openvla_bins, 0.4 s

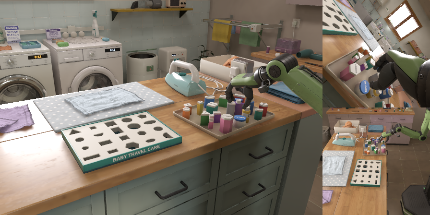R 272 -19 994, 2 73 69, -69 -48 53, 38, tips 15 20 124, 24 73 125, 6 73 125, -10 40 66. Base. Camera 467, 2 -92 -39

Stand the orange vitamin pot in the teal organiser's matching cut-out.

56 116 147 105 108 95 103 128 128 128 128 128 128 128 128 128 128 128 128 128 128 128
